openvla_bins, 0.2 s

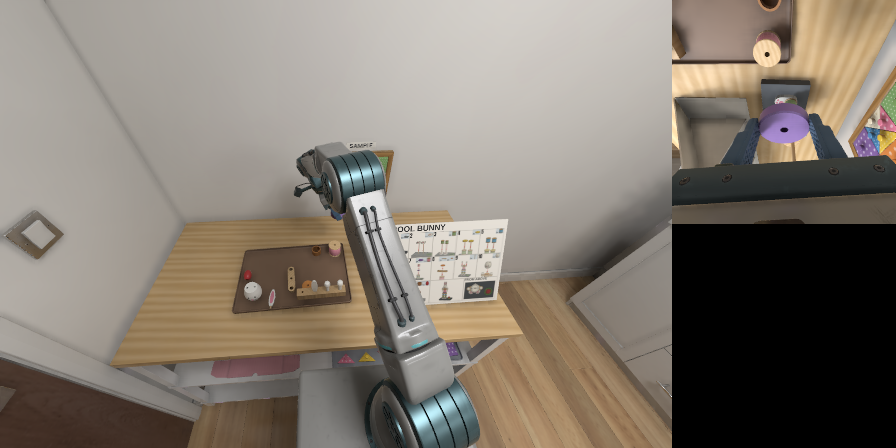R 3 -47 890, 37 62 69, -19 -68 71, 55. Base. Camera 1562, 0 -72 -70

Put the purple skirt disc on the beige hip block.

156 107 119 128 129 129 105 128 128 128
